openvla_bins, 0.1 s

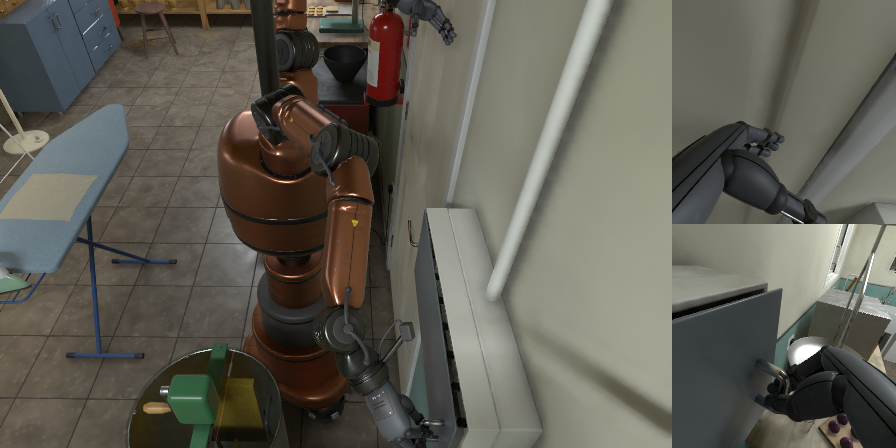R 140 327 743, 65 53 55, 5 69 -72, 2, tips 13 32 105, 18 45 106, 3 50 105, -11 43 102. L 219 -427 1053, 17 94 -28, -94 7 -34, 81, tips 13 10 103, 18 -89 104, 3 -89 105, -11 -90 102. Camera 2089, 0 -72 -69

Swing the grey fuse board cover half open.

115 126 129 128 134 133 0 129 136 124 128 123 125 128 126 127 129 127 127 128 128 128 128 128 128 255 128 128 128 128 128 128 128 128 128 128 128 128
